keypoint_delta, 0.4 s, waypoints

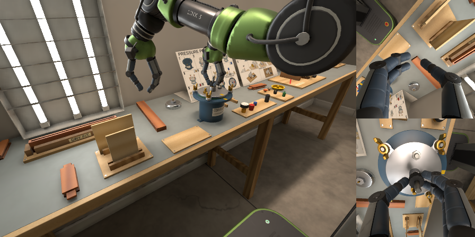R 146 250 750, 7 100 -7, 67 -10 -73, 24, tips 0 -22 146, 12 20 147, -12 19 147. L -112 185 533, 0 100 0, -97 0 25, 19, tips 0 18 145, 12 -18 147, -12 -17 147. Base. Camera 428, -2 50 87, 100 4 0

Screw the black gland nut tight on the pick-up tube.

R507500503512498489466502503t500514495i500488496m500489497 L500500500505499499496499500t500500500i500500500m500500500 B500500500
